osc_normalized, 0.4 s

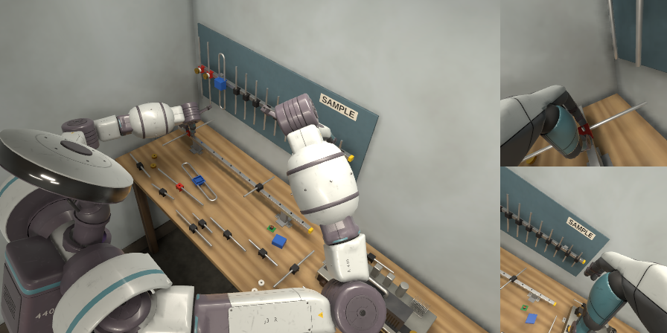R 687 -157 508, 0 0 -100, 100 0 0, 119, tips 21 -14 152, 30 130 154, 6 130 155. L 791 631 99, 23 6 -97, 2 -100 -6, 9, tips 23 -38 152, 23 -79 155, 9 -56 79. Base. Camera 10 -599 1211, 51 52 -68, 74 -68 4

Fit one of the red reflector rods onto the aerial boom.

[0.000, 0.000, 0.000, 0.000, 0.000, 0.000, -1.00, 0.000, 0.000, 0.000, 0.000, 0.000, 0.000, 0.000, 0.000, 0.000, -0.002, -0.007, 0.081, -0.001, 0.000, -0.014, 0.77, 0.001, 0.030, 0.003, -0.004, -0.031, -0.007, 0.000, 0.000, 0.000, 0.000, 0.000, 0.000]
